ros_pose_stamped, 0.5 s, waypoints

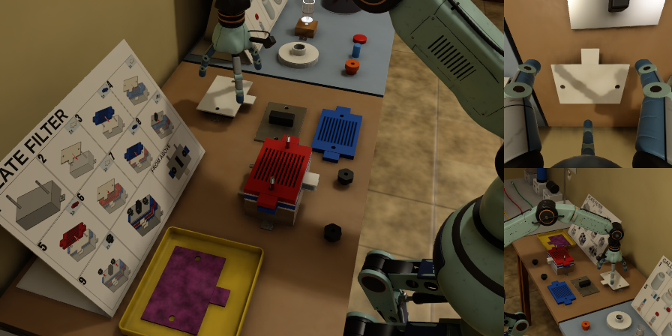R 597 -165 81, 0 -1 -100, 39 92 -1, 142, tips 0 -82 146, 71 41 147, -71 41 147. Camera 176 647 707, 29 -63 -72, -91 -42 0
pose: {position: {x: 0.5974, y: -0.1652, z: 0.0807}, orientation: {x: 0.200, y: 0.980, z: -0.003, w: 0.003}}
gripper: {position: 0.1421}
thumb: {thumb_x: 0.0000, thumb_y: -0.0823, thumb_z: 0.1462}
index: {index_x: 0.0713, index_y: 0.0408, index_z: 0.1466}
middle: {middle_x: -0.0705, middle_y: 0.0406, middle_z: 0.1470}

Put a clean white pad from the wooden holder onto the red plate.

pose: {position: {x: 0.5982, y: -0.1618, z: 0.0326}, orientation: {x: 0.199, y: 0.980, z: -0.004, w: 0.003}}
index: {index_x: 0.0707, index_y: 0.0412, index_z: 0.1464}
middle: {middle_x: -0.0704, middle_y: 0.0407, middle_z: 0.1470}
